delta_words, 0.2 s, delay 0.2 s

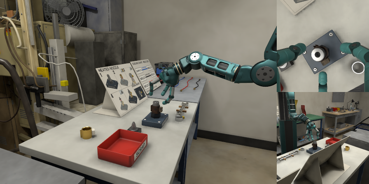R 108 230 862, -36 89 29, 93 35 8, 73, tips 0 -44 152, 39 23 153, -39 22 152. Base. Camera 369, 0 24 97, 100 0 0

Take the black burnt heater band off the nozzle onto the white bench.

R left 16 down 41 near 4 tipnear 5 cw 1 tipright 6 open 1t500500500i500500500m500500500 B500500500
